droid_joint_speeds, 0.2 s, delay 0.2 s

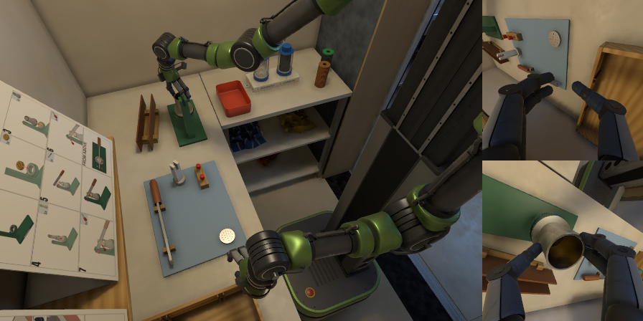R joints 45 37 47 -5 -67 -162, 492 -628 172, -18 33 -93, -44 81 38, 55, tips 0 -40 145, 12 33 147, -12 32 146. L joints -5 -2 105 -7 -92 -82, 498 120 198, 20 -56 -80, 6 83 -56, 28, tips 0 23 145, 12 -22 147, -12 -22 147. Torso joints 811. Base. Camera 553 363 993, -18 -58 -80, -94 33 -2

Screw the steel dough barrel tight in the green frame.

[0.05, -0.13, 0.23, -0.41, -0.49, 1.86, 0.70, 0.000, 0.011, -0.005, 0.000, -0.011, -0.005, 0.000, -0.017, -0.001, 0.01, 0.00, 0.00, 0.00, 0.00, -0.01, 0.77, 0.000, 0.000, 0.000, 0.000, 0.000, 0.000, 0.000, 0.000, 0.000, 0.000, 0.000, 0.000, 0.00]
